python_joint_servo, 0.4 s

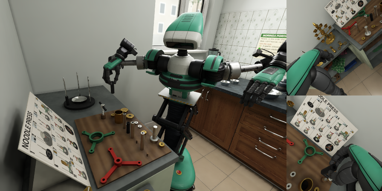R joints 81 60 -47 127 62 -107 68, 463 -230 283, 1 0 -100, 95 -30 0, 12, tips 15 34 124, 23 60 125, 6 61 125, -10 43 56, -22 42 51. L joints 79 123 -48 121 128 -72 -25, 322 411 321, 1 0 -100, -87 50 -1, 96, tips 15 12 123, 21 -106 124, 4 -106 125, -13 -107 122, -28 -104 102. Torso joints 233. Base. Camera 1003 339 539, -77 -51 -39, -57 82 5
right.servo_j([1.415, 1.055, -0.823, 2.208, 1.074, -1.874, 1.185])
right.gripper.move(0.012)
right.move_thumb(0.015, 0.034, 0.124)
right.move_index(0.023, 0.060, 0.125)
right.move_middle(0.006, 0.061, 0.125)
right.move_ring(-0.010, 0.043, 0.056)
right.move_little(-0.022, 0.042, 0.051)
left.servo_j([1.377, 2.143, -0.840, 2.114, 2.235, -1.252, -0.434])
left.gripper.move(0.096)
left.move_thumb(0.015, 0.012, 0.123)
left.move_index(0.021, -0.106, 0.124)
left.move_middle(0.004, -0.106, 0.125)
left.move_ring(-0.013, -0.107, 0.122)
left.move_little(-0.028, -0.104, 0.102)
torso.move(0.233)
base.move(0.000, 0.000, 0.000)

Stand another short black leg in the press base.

right.servo_j([1.389, 1.311, -0.712, 2.190, 1.165, -1.883, 1.163])
right.gripper.move(0.000)
right.move_thumb(0.016, 0.042, 0.121)
right.move_index(0.023, 0.056, 0.124)
right.move_middle(0.006, 0.057, 0.123)
right.move_little(-0.021, 0.041, 0.051)
left.servo_j([1.377, 2.142, -0.840, 2.114, 2.234, -1.252, -0.435])
